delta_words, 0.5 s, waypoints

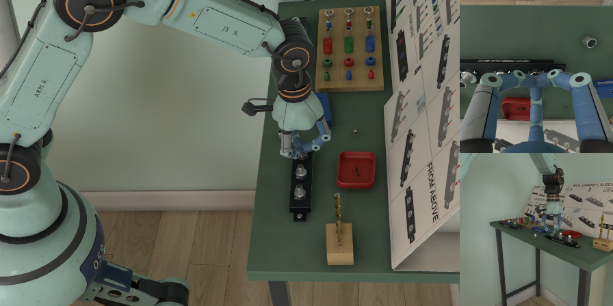R 2 925 919, 1 100 0, 60 -1 80, 0, tips 0 -7 133, 7 3 134, -6 4 133. Camera 958, -11 70 71, 99 15 0

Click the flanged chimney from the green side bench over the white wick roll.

R right 0 open 16t500491500i507505499m492505500
